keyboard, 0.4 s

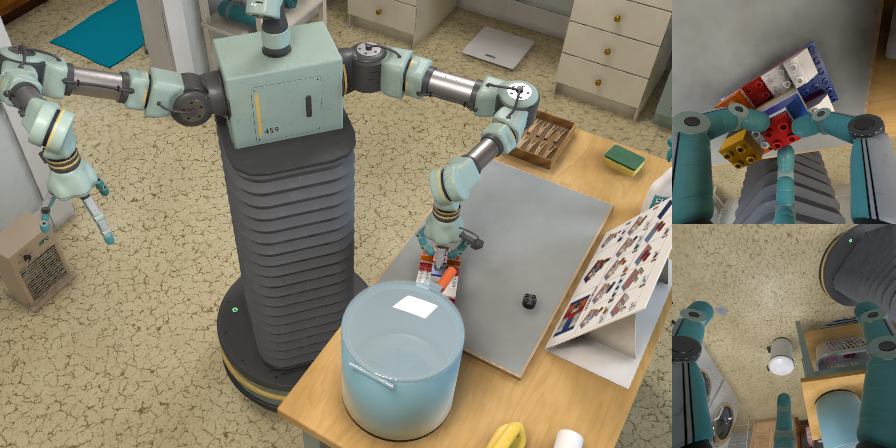R -526 1087 1048, 0 100 0, 96 0 28, 142, tips 0 -82 147, 71 41 147, -71 41 147. L 227 1327 1132, 0 100 -3, -22 -3 -97, 28, tips 0 17 131, 22 -11 132, -22 -10 132. Base. Camera 1426, -1 73 69, 100 1 0

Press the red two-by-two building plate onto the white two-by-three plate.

L> f5 s1 x15
